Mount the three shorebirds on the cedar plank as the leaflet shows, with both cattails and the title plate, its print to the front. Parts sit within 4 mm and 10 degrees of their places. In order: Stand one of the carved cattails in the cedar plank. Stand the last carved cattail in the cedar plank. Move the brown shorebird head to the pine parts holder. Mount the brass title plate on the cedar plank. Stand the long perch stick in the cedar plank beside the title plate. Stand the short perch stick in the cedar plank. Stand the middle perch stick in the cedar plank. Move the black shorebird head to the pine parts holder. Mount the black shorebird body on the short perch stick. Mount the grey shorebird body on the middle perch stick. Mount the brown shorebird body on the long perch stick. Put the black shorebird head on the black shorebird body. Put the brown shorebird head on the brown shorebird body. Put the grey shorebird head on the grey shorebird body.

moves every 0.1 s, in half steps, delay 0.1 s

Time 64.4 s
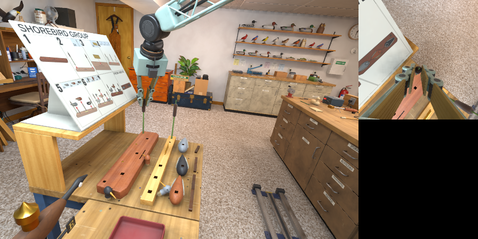C522 R465561453483591537591500542016e571449355

R500500500500496500514
hold
hold
hold
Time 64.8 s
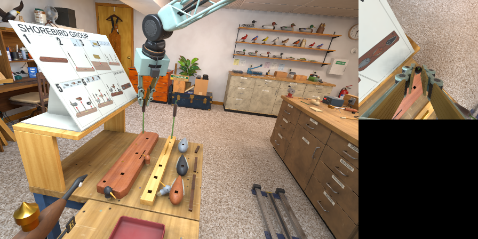C522 R465561453481592535588500547022e572449355

hold
hold
R501498498
R504478491
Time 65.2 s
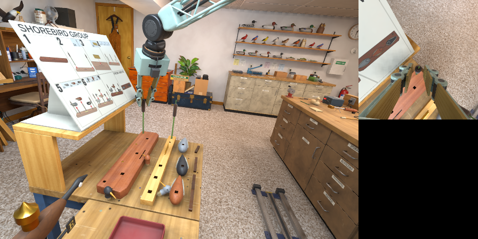C522 R465561453481591536588500547031e572448355

R510452482498498499500
R515430482493492495500
R522428489489486492500
R538440495484482488500
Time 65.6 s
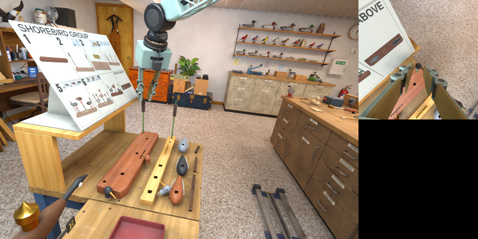C522 R468550449481593533586500550031e576440354

R557448499480480486500
R578470501479480485500
R592494501477478484500
R603516504477474484500
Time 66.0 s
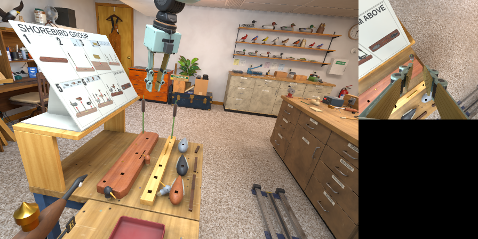C522 R482541449486597519578499563031e583435360

R603532504475474483500
R584542503478478482500
R557542503483484486500
R527526500490492490500
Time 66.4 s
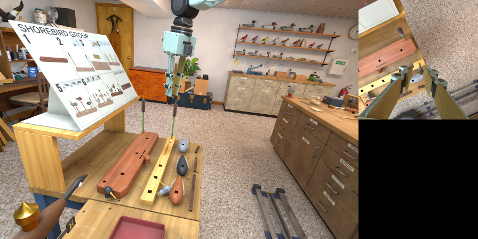C522 R500546450494600504566501575031e588437366

R510510500
hold
hold
hold
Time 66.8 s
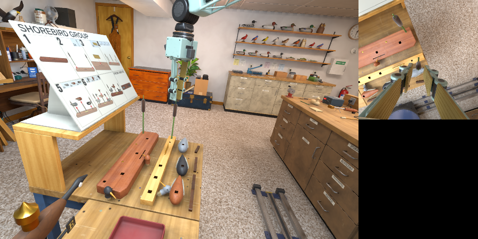C522 R503550450497600500564502577031e588441369

R501518498
R501536498502498501500
R501542498
R501536498502500501500
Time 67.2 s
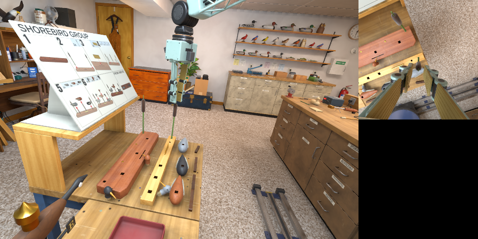C522 R503555450497600500563502578031e587442369

R498534499
R498530499
R500518500
hold
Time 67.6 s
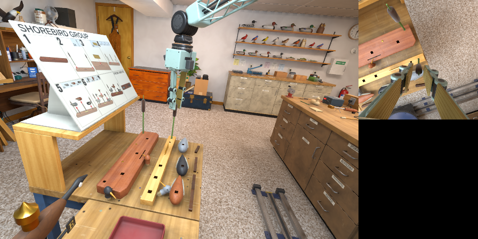C522 R503562449497600500563502577031e587444370

hold
R500498500500500500469
hold
hold
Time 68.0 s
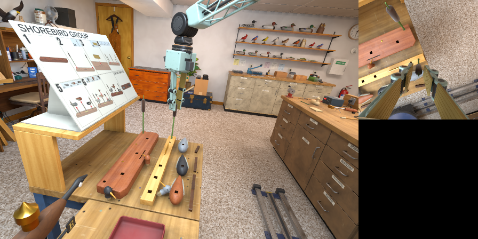C522 R503562449497600500563502577031e587444369

hold
hold
hold
R500498500
R500480500
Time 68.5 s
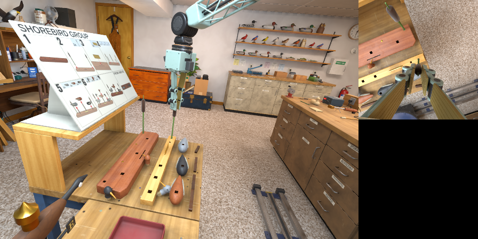C522 R503562449497600500563502577016e587444369

R500462497
R492458487
R483470476
R476482461
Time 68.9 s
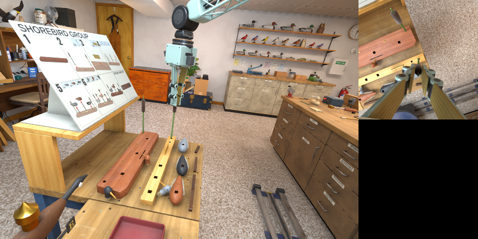C522 R502555448496600501563502577016e587440367

R471486450
R458490434
R447490419500500497500
R441490407
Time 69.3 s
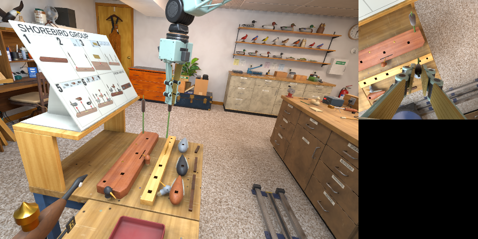C522 R496552437497600501563502577016e584436361

R442492405
R442494405
R439496406497500500500
R439494406
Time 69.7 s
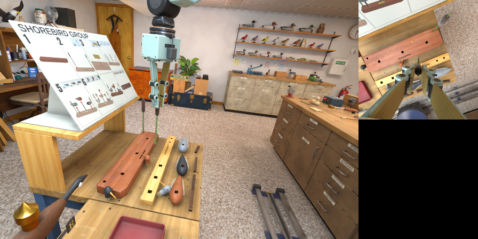C522 R483550417498600502563500577016e576433349

R439496406
R441496407497500500500
R440498404
R440500404498500499500
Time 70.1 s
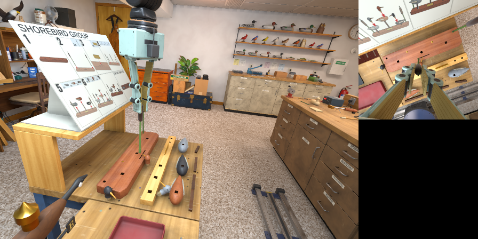C522 R468549393499600501564500577016e567434335

R442502405498500499500
R441506407
R445506412
R453510428497500500500
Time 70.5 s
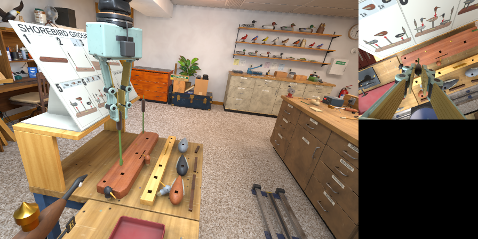C522 R457550375500600501564499577016e561437326

R465514446
R481512472
hold
hold
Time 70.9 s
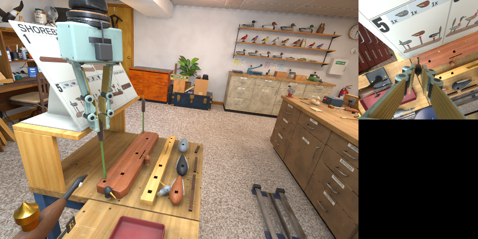C522 R449552362501600500564499577016e555442320

hold
R501500498
hold
R500500500
